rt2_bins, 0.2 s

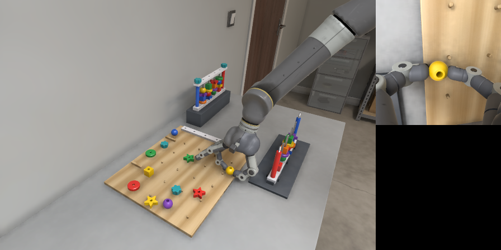R 633 -93 20, 18 18 -97, 98 -16 15, 24, tips 0 -25 157, 30 116 164, 0 23 158, -30 116 163. Base. Camera 469 536 595, 40 -76 -52, -88 -47 1

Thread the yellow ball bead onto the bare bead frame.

0 128 128 128 128 128 128 240 128 129 128 128 124 130 128 128 128 128 124 130 128 128 128
